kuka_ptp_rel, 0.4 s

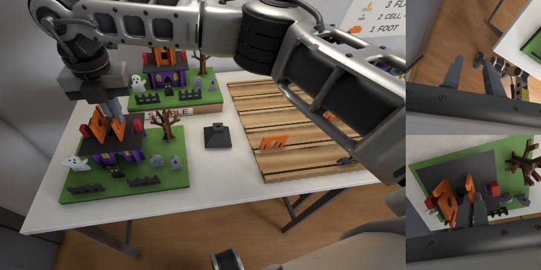R joints 91 -3 -86 68 -91 94 -101, 461 77 138, 0 0 -100, -16 -99 0, 4. L joints 109 90 -98 118 95 -99 -142, 329 402 167, 0 -1 -100, 17 -98 1, 34. Torso joints 349. Base. Head -17 50. Camera 113 -23 438, 61 -19 -77, -29 -96 0

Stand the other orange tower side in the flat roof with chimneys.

R: PTP_REL {A1 0.01, A2 0.02, A3 0.01, A4 -0.13, A5 0.00, A6 -0.02, A7 -0.16}
R: GRIP(25.9)
